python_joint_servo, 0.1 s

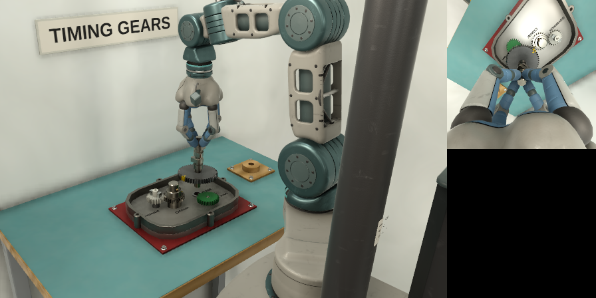R joints 57 -55 1 107 1 72 4, 472 -154 174, 0 0 -100, 99 -11 0, 11, tips 0 -14 155, 15 0 157, 0 16 157, -17 0 158. Torso joints 577. Base. Camera -212 579 616, 58 -70 -42, -76 -65 3
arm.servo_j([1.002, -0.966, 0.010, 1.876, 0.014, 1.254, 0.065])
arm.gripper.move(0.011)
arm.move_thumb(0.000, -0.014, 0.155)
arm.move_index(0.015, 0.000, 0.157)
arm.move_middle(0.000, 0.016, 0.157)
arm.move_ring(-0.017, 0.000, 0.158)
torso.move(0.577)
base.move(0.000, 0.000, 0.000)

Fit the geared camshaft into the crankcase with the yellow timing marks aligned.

arm.servo_j([0.988, -0.973, 0.004, 1.898, 0.014, 1.239, 0.120])
arm.gripper.move(0.000)
arm.move_thumb(0.000, 0.012, 0.138)
arm.move_index(-0.028, 0.001, 0.122)
arm.move_middle(-0.001, -0.028, 0.120)
arm.move_ring(0.030, 0.001, 0.117)
